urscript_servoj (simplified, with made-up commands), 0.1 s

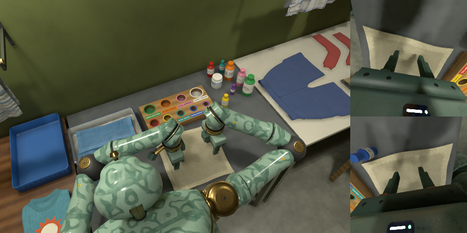R joints 136 89 -84 137 -121 136 93, 404 -358 47, -1 0 -100, -100 6 1, 51. L joints 123 -24 -75 78 -135 130 142, 416 -191 47, 1 0 -100, 100 -6 1, 50. Torso joints 55. Base. Camera -32 -17 967, 56 -24 -80, -44 -90 -4
right: servoj([2.3794, 1.5467, -1.4708, 2.3879, -2.1203, 2.3813, 1.6260])
right: rq_move(138)
left: servoj([2.1441, -0.4198, -1.3032, 1.3625, -2.3490, 2.2749, 2.4862])
left: rq_move(139)
set_torso([0.055])
set_base([0.000, 0.000, 0.0000])

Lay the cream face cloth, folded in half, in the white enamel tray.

right: servoj([2.3705, 1.5558, -1.4745, 2.3965, -2.1198, 2.3670, 1.6334])
left: servoj([2.1310, -0.4201, -1.3089, 1.3705, -2.3533, 2.2674, 2.4956])
